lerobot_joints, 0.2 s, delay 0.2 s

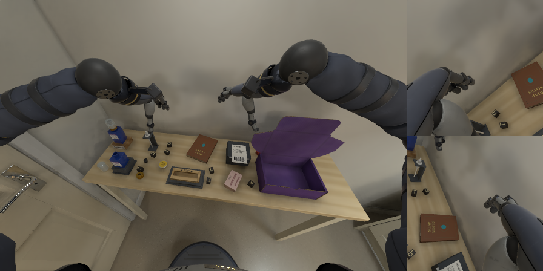R joints 95 48 -71 120 78 -78 41, 489 -105 371, 5 3 -100, 85 53 5, 96, tips 16 -36 106, 21 130 107, 4 130 108, -13 131 104, -31 124 85. L joints 93 54 -74 123 68 -80 55, 510 158 347, 8 -2 -100, -96 26 -8, 96, tips 15 12 123, 21 -106 124, 4 -106 125, -13 -107 122, -28 -104 102. Torso joints 795. Base. Head 0 46. Camera 132 1 647, 70 0 -72, 0 -100 0
{"right_j1.pos": 94.5, "right_j2.pos": 48.0, "right_j3.pos": -70.5, "right_j4.pos": 120.1, "right_j5.pos": 78.0, "right_j6.pos": -77.7, "right_j7.pos": 41.3, "right_grip.pos": 100, "right_thumb_x.pos": 15.6, "right_thumb_y.pos": -36.5, "right_thumb_z.pos": 106.4, "right_index_x.pos": 21.2, "right_index_y.pos": 129.6, "right_index_z.pos": 107.2, "right_middle_x.pos": 3.8, "right_middle_y.pos": 130.4, "right_middle_z.pos": 108.3, "right_ring_x.pos": -12.7, "right_ring_y.pos": 131.2, "right_ring_z.pos": 104.1, "right_little_x.pos": -30.6, "right_little_y.pos": 123.7, "right_little_z.pos": 85.1, "left_j1.pos": 93.1, "left_j2.pos": 53.7, "left_j3.pos": -74.0, "left_j4.pos": 122.9, "left_j5.pos": 67.5, "left_j6.pos": -79.8, "left_j7.pos": 54.7, "left_grip.pos": 100, "left_thumb_x.pos": 15.0, "left_thumb_y.pos": 12.0, "left_thumb_z.pos": 123.1, "left_index_x.pos": 21.1, "left_index_y.pos": -105.7, "left_index_z.pos": 124.2, "left_middle_x.pos": 4.0, "left_middle_y.pos": -106.2, "left_middle_z.pos": 125.3, "left_ring_x.pos": -12.6, "left_ring_y.pos": -106.9, "left_ring_z.pos": 121.5, "left_little_x.pos": -28.2, "left_little_y.pos": -104.4, "left_little_z.pos": 102.2, "t1.pos": 794.7, "forward.pos": 0.0, "left.pos": 0.0, "turn_left.pos": 0.0, "pan.pos": 0.0, "tilt.pos": 45.9}

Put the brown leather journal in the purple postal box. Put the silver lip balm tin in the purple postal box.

{"right_j1.pos": 93.2, "right_j2.pos": 47.6, "right_j3.pos": -71.0, "right_j4.pos": 119.2, "right_j5.pos": 77.1, "right_j6.pos": -76.3, "right_j7.pos": 39.8, "right_grip.pos": 100, "right_thumb_x.pos": 15.3, "right_thumb_y.pos": -36.4, "right_thumb_z.pos": 106.6, "right_index_x.pos": 21.2, "right_index_y.pos": 128.1, "right_index_z.pos": 108.1, "right_middle_x.pos": 3.9, "right_middle_y.pos": 129.6, "right_middle_z.pos": 108.8, "right_ring_x.pos": -12.7, "right_ring_y.pos": 129.7, "right_ring_z.pos": 105.6, "right_little_x.pos": -30.2, "right_little_y.pos": 123.8, "right_little_z.pos": 84.8, "left_j1.pos": 92.1, "left_j2.pos": 54.1, "left_j3.pos": -74.5, "left_j4.pos": 123.2, "left_j5.pos": 66.4, "left_j6.pos": -79.4, "left_j7.pos": 55.2, "left_grip.pos": 100, "left_thumb_x.pos": 15.0, "left_thumb_y.pos": 11.0, "left_thumb_z.pos": 123.6, "left_index_x.pos": 21.1, "left_index_y.pos": -104.6, "left_index_z.pos": 124.7, "left_middle_x.pos": 4.0, "left_middle_y.pos": -105.2, "left_middle_z.pos": 125.3, "left_ring_x.pos": -12.6, "left_ring_y.pos": -105.4, "left_ring_z.pos": 121.5, "left_little_x.pos": -28.2, "left_little_y.pos": -103.4, "left_little_z.pos": 102.7, "t1.pos": 794.3, "forward.pos": -0.1, "left.pos": 0.0, "turn_left.pos": 0.0, "pan.pos": 0.1, "tilt.pos": 45.8}
